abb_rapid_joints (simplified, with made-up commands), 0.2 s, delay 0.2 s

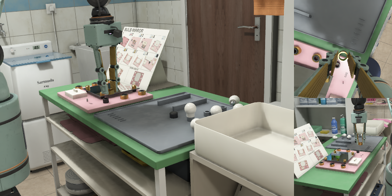R joints 38 19 135 -3 25 -137, 422 -320 97, 0 -3 -100, -98 -20 1, 32. Torso joints 51. Base. Camera -170 -1557 430, 50 82 -27, 84 -54 -7
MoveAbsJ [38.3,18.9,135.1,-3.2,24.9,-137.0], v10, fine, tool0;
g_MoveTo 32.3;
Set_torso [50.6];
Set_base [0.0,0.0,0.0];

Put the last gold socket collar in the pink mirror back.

MoveAbsJ [33.8,19.9,138.7,0.0,21.4,-138.8], v150, fine, tool0;
g_MoveTo 24.5;
Set_base [0.0,0.1,0.0];
